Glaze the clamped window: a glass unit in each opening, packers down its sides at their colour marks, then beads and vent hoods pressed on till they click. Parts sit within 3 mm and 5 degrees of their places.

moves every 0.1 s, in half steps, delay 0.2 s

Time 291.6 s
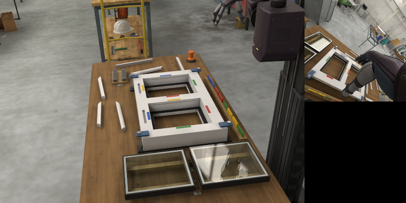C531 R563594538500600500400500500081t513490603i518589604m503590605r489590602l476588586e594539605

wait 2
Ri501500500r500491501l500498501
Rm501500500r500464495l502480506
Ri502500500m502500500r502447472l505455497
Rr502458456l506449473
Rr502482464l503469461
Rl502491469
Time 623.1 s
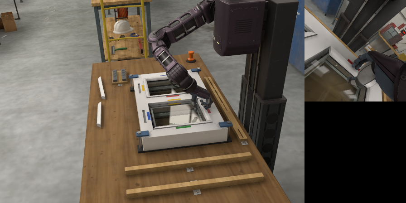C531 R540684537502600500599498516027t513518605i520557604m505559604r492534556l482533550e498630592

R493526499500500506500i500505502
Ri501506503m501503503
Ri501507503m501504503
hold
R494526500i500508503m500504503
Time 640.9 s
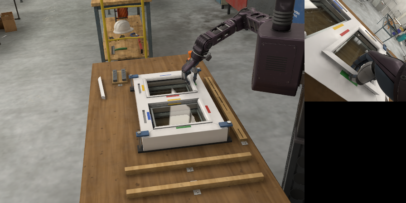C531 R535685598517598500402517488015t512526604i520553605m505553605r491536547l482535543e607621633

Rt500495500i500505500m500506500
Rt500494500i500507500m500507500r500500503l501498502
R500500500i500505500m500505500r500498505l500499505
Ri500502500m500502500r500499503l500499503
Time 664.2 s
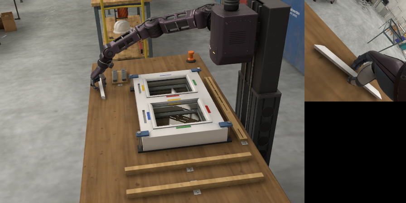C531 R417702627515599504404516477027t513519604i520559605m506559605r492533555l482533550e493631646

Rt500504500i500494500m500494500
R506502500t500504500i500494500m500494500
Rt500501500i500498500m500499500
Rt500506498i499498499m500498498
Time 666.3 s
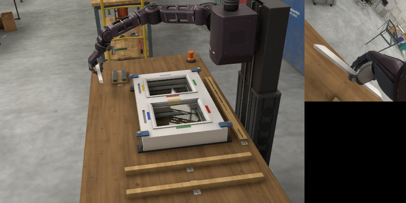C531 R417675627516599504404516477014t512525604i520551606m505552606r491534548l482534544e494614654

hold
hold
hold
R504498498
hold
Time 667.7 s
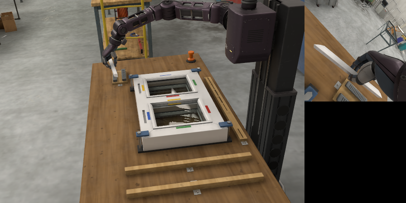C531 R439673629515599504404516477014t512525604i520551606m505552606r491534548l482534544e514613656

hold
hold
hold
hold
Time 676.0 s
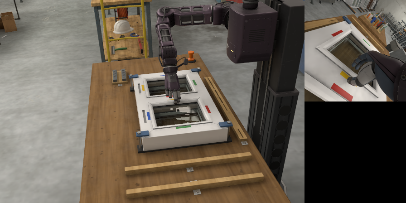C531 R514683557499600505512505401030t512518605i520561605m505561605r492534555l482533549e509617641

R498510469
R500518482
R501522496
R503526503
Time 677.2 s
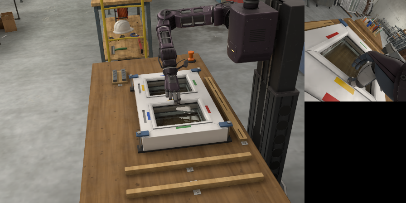C531 R513683552500600501512501401030t513518605i520561605m505561605r492534555l482533550e509619638

R435460592500540500500e524466591
R421484607500546500500e534486597
R415496614500548500500e540494594
R415500614500550500500e542498585
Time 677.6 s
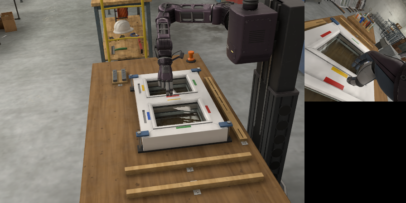C531 R503675565500600500492500400031t513518605i520561605m505561605r492534555l482533550e513613654

R415500611500550500500e543498573
R415500611501550501500
R413500613501550501500
R415500614501550501500
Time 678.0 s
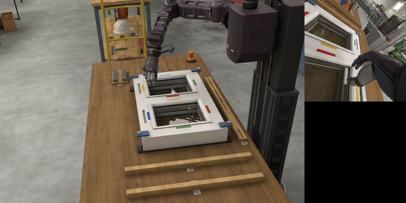C531 R486675588500600499459499409031t513517605i520561605m505561605r492534555l482533550e521613670

R415500614500550500500
R416498613500550500500
R413498613501550501500
R413498613501550501500e503494505
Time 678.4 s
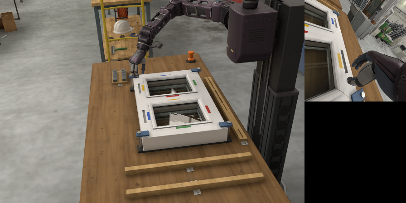C531 R466675614501600499427500431031t513517605i520561605m505561605r492534555l482533550e527614677

R413500613501550501500
R413498613501550501500
R413502613503550500500
R416512607501548501500
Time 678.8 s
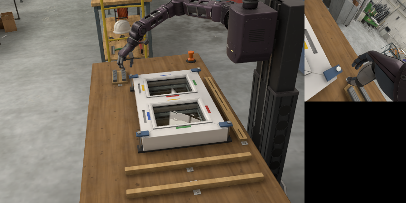C531 R451675634500600499410500456031t513517605i520561605m505561605r492534555l482533550e527614677

R435544582501538501500
R457576555501526501500
R477582525501514501500
R492568506
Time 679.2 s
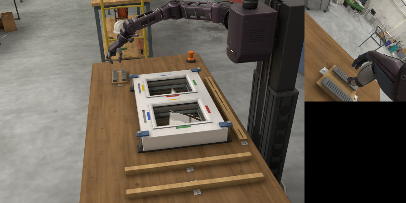C531 R435683655501600499401501486031t513517605i520561605m505561605r492534555l482533550e522621669

R501538496
hold
hold
hold
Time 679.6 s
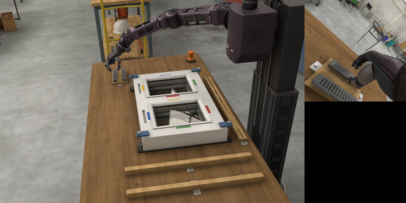C531 R434692656500600500401500488031t513517605i520561605m505561605r492534555l482533550e520627665

hold
R501498496
R501496496
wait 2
R503498497
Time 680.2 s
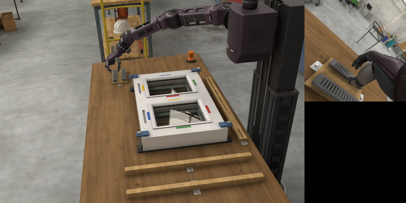C531 R434692656500600500401500488031t513517605i520561605m505561605r492534555l482533550e520627665

Re499494499
hold
R503508497
R503526497
R501536499
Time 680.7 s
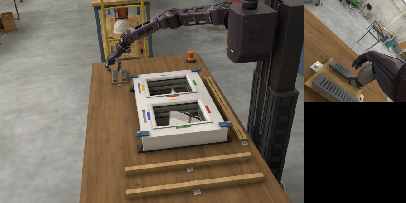C531 R434692656500600500401500488031t513517605i520561605m505561605r492534555l482533550e520626665

R501534499
R501524499
hold
hold
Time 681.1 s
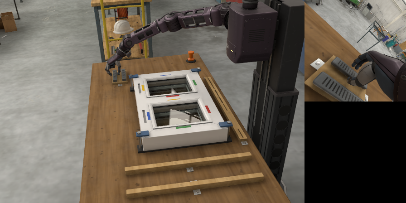C531 R434699656500600500401500488031t513517605i520561605m505561605r492534555l482533550e519631661

hold
Rt500505500i500496500m500496500
hold
Rt500505500i500496500m500496500
Rt500505500i500496500m500496500
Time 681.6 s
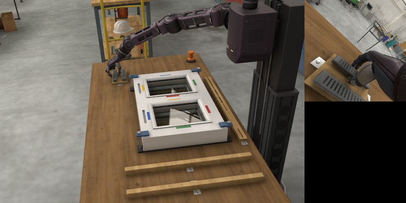C531 R434700656500600500401500488026t513520605i520559605m505559605r492534555l482533550e519632661

Rt499500500i500496500m500496500
Rt500504499i499499500m500499500
Rt501515495i499495498m500495497r500500498l501500499
Rt503525491i498491497m499491496l501500498
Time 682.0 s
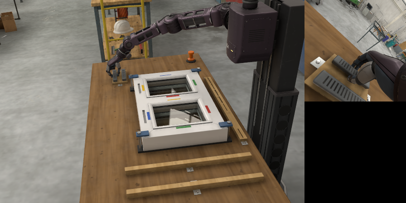C531 R434700656500600500401500488021t513522605i520556605m506556605r492534555l482533550e519632661

Rt503526490i498488496m499488495r500500497
Ri498487496l500500498
Rr500500498l500500498
Ri499487496r500500498
Rr500500498l500501498
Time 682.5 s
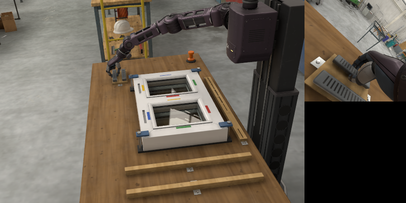C531 R434700656500600500401500488018t513524604i519556605m505556605r492534552l482533546e519632661

hold
Rt502525490r500500498l500501498
hold
hold
Rr500501498l500501499
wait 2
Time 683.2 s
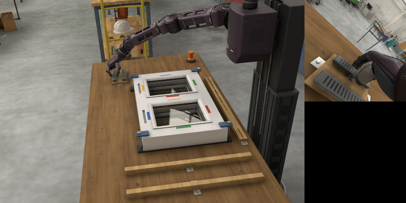C531 R434700656500600500401500488018t513525604i520555605m505556605r492535548l482535543e519632661

R503476500
R503450500r499501499
R503416500
R507398493e509432535
R517392472
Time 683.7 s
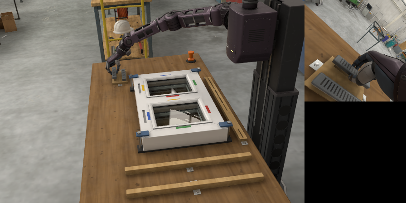C531 R434691656500600500401500488018t513525604i520555605m505556605r491535547l482535543e520626665

R533404444
R552438415
R562472397
R568494384
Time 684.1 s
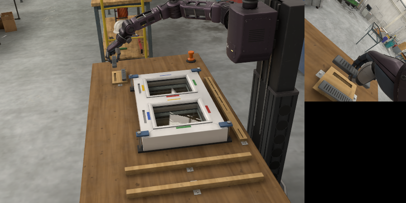C531 R440673644500600500401500488018t513525604i520555605m505556605r491536547l482535543e523612672

R568498384
R568498384e488490484
R568498384e480488471
R569500383
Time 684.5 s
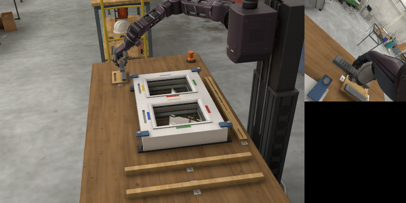C531 R453673622500600500401500488018t513525604i520555605m505556605r491536547l482535543e523610672

R568500384
R564502388
R562508394
R545520422
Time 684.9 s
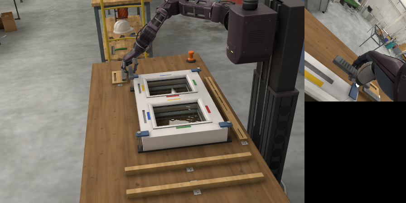C531 R465673602500600500401500488018t513525604i520555605m505556605r491536547l482535543e518609663

R528528453
R514522481
hold
hold
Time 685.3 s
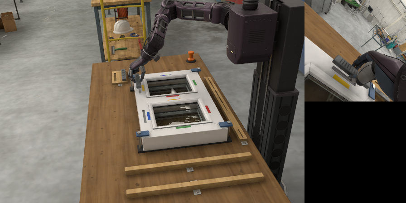C531 R471677591500600500401500488018t513525604i520555605m505556605r491536547l482535543e514613656

hold
R501504499502500507500e499498499
R504510498504500514500
R507516498504500520500
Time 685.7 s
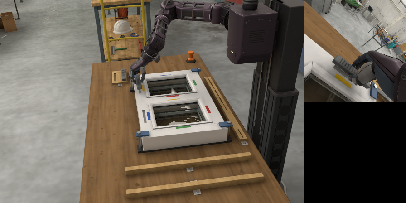C531 R471678591499600500401499488018t513525604i520555605m505556605r491536547l482535543e514613656

R508518499504500520500
R507518501502500515500
R506516500501500508500
R507512498501500499500
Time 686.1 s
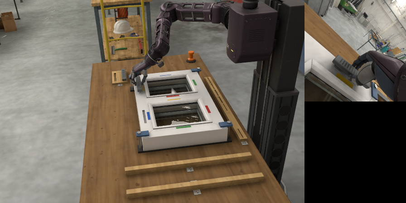C531 R472681591487599502402487488018t513525604i520555605m505556605r491536547l482535543e514616656

R510506498501500490500
R507502495502500486500
R502500494500500484500t503524491m500487495r500501500
R501500493499500486500
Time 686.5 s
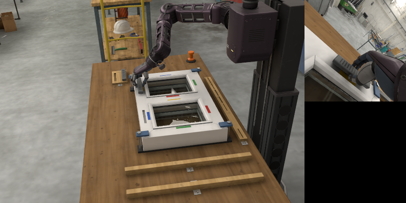C531 R473683591491600503401491488018t513525604i520556605m505556605r491536547l482535543e514617655

R501500493497500489500
R501500496495500493500
R501502501493500496500
hold
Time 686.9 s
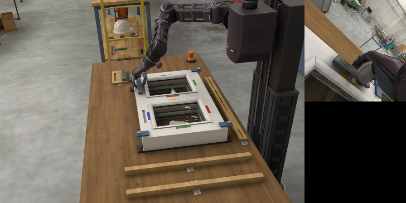C531 R472683591498600501401499488018t513525604i520556605m506556605r491536547l482535543e513616655

hold
hold
R501486499
R499474499501500499500e499478499
R497466497
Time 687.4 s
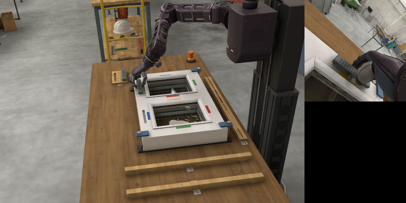C531 R472683591499600499401499488018t513525604i520556605m506556605r491536547l482535543e514616656

R497468497501498499500
R497480497
hold
hold
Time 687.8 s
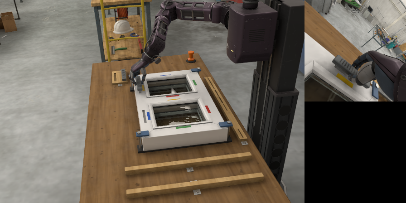C531 R472678591500600499401500488018t513525604i520556605m506556605r491536547l482535543e514612656

R501498499
hold
R503504500503502505500
R507512501504502517500
R508520499504500522500
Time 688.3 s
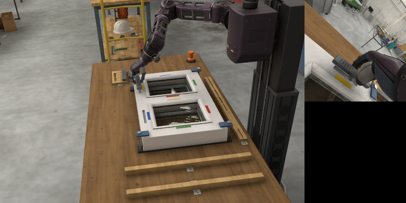C531 R471678591499600500401499488018t513525604i520556605m506556605r491536547l482535543e514612656

R507524501503500521500
R508520499
R511514499503502500500
R510506495502500489500
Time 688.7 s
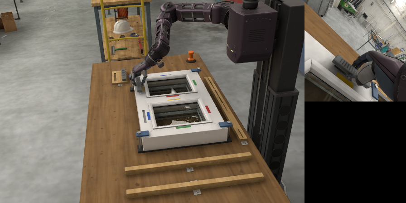C531 R472682592487599502402487488018t513525604i520556605m506556605r491536547l482535543e514617656

R502502494500500484500
R501500493499500486500e497486495
R501498493499500489500
R500500494498500490500
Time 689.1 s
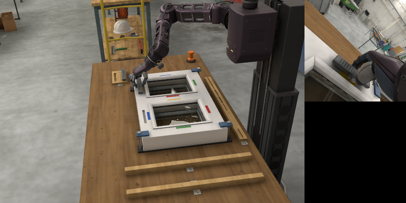C531 R473683591495600503401496489018t513525604i520556605m506556605r491536547l482535543e513616655

R500502500494500495500
R500502503493500496500
R501502501496500499500
hold
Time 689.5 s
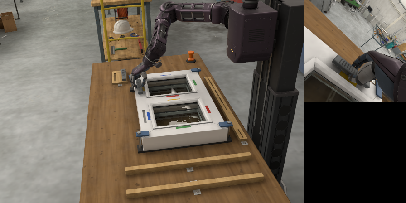C531 R472683591499600499401499489018t513525604i520556605m506556605r491536547l482535543e514615655

R501498499
hold
hold
R501506499t504530486i498483493m498484492
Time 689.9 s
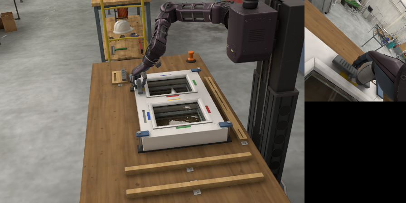C531 R472684591500600499401500489018t513525604i520556605m506556605r491536547l482535543e514616656

R501514499t504532485i498482493m498483492
R501518499
R503524500
hold
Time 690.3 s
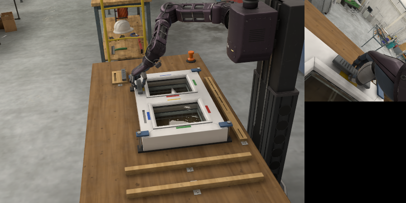C531 R472684591499600499401499489018t513524604i520555605m504555604r491536547l482535543e514616655

Rt504534483i497484494m501485493
R503522500
hold
hold
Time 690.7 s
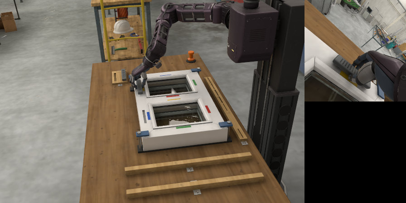C531 R472684591498600498401498489018t513525604i519555605m505555604r491536547l482535543e514617655

R501526499
R500532500
hold
hold
hold
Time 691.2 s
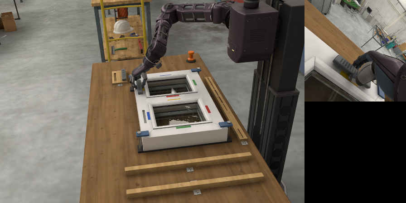C531 R472685591498600498401498489018t512525604i519555605m505556604r491536547l482535543e514617655

R500514500
R500502500t503526490i499487496m499488496
R501500499t501509498i500495499m500495499
R501500499t500499500i500501500m500501500
Rt500498500i499503500m500503500
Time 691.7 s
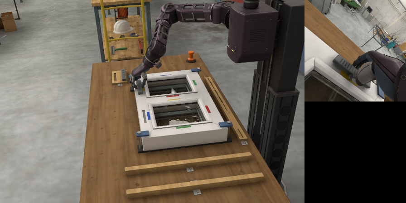C531 R472684591499600499401499489019t513524604i520555605m505556604r491536547l482535543e514617656

Rt500498500i499504500m500504500
hold
R501494501t500498500
R499470510t500498499i500499500m500499500e503474511
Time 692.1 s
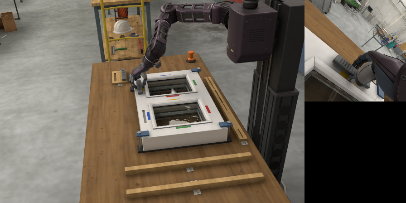C531 R472685591500600499401499489025t513522604i519559605m505559604r491536547l482535543e514617656

R492444525503500500500t500496500i501500500m500499500r500500501l500500501
R477446559t500497500m500501500r500500503l501498504
R465464594i501501500r500499504l500499503
R456484619i500501500r500498506l501498504e547484577
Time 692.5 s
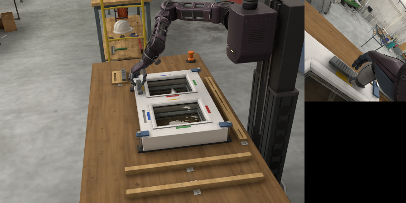C531 R471678594500600500401500489028t512519604i520559605m505559604r491536548l481535544e516611660

R455492623m500501501l500499503
R455498620r500499503
R455500620r500500502l500500501
R453500622l501500501
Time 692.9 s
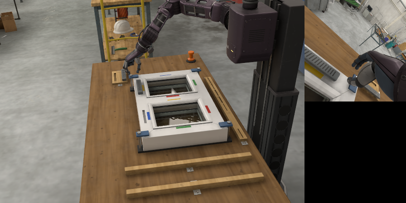C531 R461675621500600500401500488031t512518604i520560605m505561605r491534554l482533549e525609674

R455500620500498500500r500500501e524502527
R455508620e515502516
R457520612
R468550584
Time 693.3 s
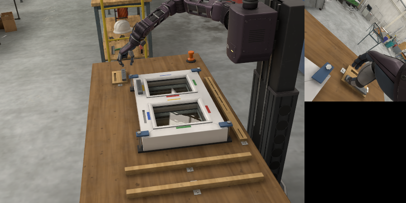C531 R451675645500600499401500488031t512518604i520560605m505561605r491534555l482533550e530610680

R482572551
R494576519
R500560503
R503534497
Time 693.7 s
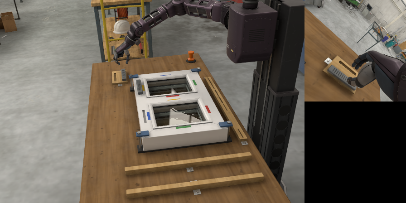C531 R446687658501600499401500488031t512518604i520560605m505561605r491534555l482533550e528617678

hold
hold
hold
R503516497
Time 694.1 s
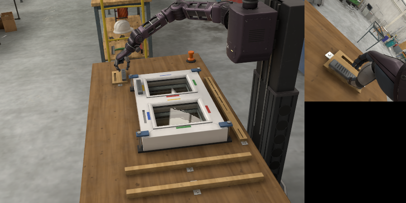C531 R446692658500600500401500488031t512518604i520560605m505561605r491534555l482533550e528619677

R503534497
R503540497
R503530497
R503516497
